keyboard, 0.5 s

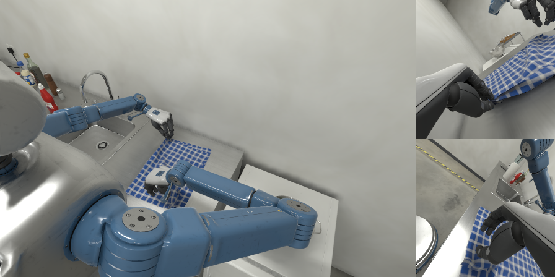R -199 995 579, -1 100 1, -87 -1 50, 42, tips 21 35 177, 34 98 178, 9 98 178, -14 57 94, -30 55 85. L -213 1044 1020, 38 90 -20, -81 43 40, 0, tips 22 -51 178, 36 -69 178, 12 -71 179, -14 -61 79, -31 -59 72. Camera 1149, 2 72 69, 100 -3 0

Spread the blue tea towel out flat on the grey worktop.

R> a89 r4 w38 q2
